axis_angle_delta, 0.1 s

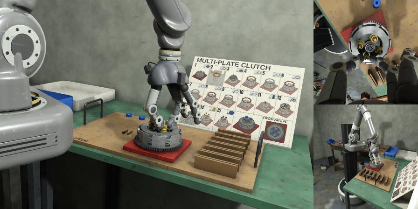R 478 8 107, 0 0 -100, 100 -10 0, 13, tips 0 -16 176, 30 110 169, 0 21 178, -30 105 171. Camera -69 -545 360, 66 71 -25, 74 -66 7

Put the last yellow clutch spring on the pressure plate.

position: 0.0 0.0 0.1; gripper: 0.0; thumb: 0.0 0.0 -0.1; index: 0.0 0.1 0.0; middle: 0.0 -0.1 0.0; ring: 0.0 0.0 0.0
